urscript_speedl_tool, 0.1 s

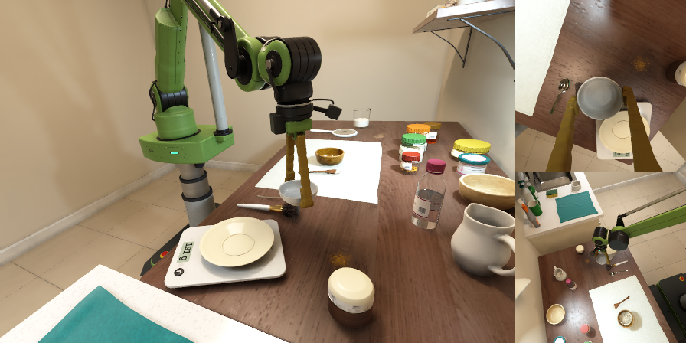R 63 261 473, 1 100 0, 21 0 -98, 86. Camera 357, -4 40 91, 100 10 0

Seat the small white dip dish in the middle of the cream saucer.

speedl(in_tool([-0.226, 0.067, -0.007, 0.00, 0.00, 0.00]), a=5)
rq_move(52)
